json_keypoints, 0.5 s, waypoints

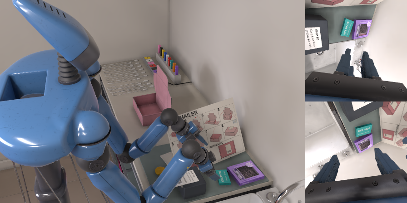R 563 -80 205, 54 27 -80, -3 95 30, 86. L 549 34 241, 66 -8 -75, 75 8 65, 28. Base. Camera 126 -1084 1238, 15 83 -54, 98 -19 -2
{"right": {"points": [498.6, -112.3, 301.3, 564.5, -130.2, 189.3, 561.0, -29.0, 221.5]}, "left": {"points": [470.6, 43.3, 331.0, 567.6, 35.7, 256.8, 531.3, 31.8, 225.4]}, "base": [0.0, 0.0, 0.000]}

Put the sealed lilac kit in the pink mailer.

{"right": {"points": [559.9, -92.7, 267.0, 631.4, -107.3, 157.8, 623.1, -6.6, 190.7]}, "left": {"points": [536.6, 57.0, 289.4, 624.1, 55.9, 205.7, 598.2, 52.6, 185.2]}, "base": [-0.1, 0.1, 0.000]}
